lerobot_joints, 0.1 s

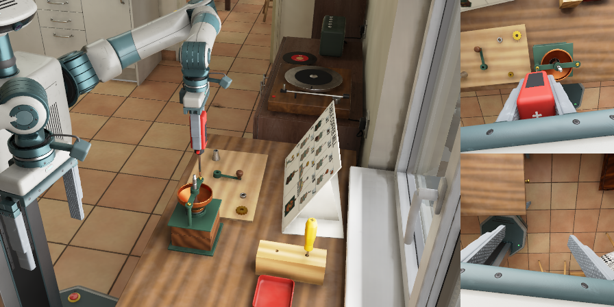R joints -16 129 35 116 -51 85 -139, 448 -358 460, 0 0 -100, 0 -100 0, 128. L joints 113 55 -99 131 -75 89 87, 448 260 312, 1 1 -100, 22 -98 0, 42. Torso joints 710. Base. Camera 987 -892 1080, -30 79 -54, 93 36 1
{"right_j1.pos": -16.4, "right_j2.pos": 128.9, "right_j3.pos": 34.5, "right_j4.pos": 115.7, "right_j5.pos": -51.1, "right_j6.pos": 84.8, "right_j7.pos": -138.6, "right_grip.pos": 100, "left_j1.pos": 113.4, "left_j2.pos": 55.5, "left_j3.pos": -99.5, "left_j4.pos": 130.8, "left_j5.pos": -74.6, "left_j6.pos": 89.1, "left_j7.pos": 86.9, "left_grip.pos": 33, "t1.pos": 710.3, "forward.pos": 0.0, "left.pos": 0.0, "turn_left.pos": 0.0}

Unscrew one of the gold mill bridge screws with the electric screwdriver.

{"right_j1.pos": -16.1, "right_j2.pos": 128.8, "right_j3.pos": 34.5, "right_j4.pos": 115.9, "right_j5.pos": -51.0, "right_j6.pos": 84.9, "right_j7.pos": -138.5, "right_grip.pos": 100, "left_j1.pos": 114.8, "left_j2.pos": 55.3, "left_j3.pos": -98.2, "left_j4.pos": 130.4, "left_j5.pos": -72.4, "left_j6.pos": 90.1, "left_j7.pos": 86.9, "left_grip.pos": 22, "t1.pos": 710.3, "forward.pos": 0.0, "left.pos": 0.0, "turn_left.pos": 0.0}
